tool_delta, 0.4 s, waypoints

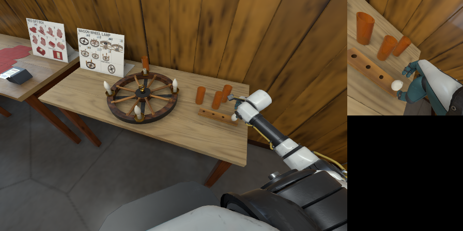R 356 605 506, 0 100 0, 28 0 96, 47, tips 15 16 124, 24 78 125, 6 78 125, -10 40 66, -21 39 60. Base. Camera 1503, 0 78 62, 100 0 0

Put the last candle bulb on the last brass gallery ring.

R500500548500500500501t499500500i500500500m500500499r500500500l500500500 B500500500
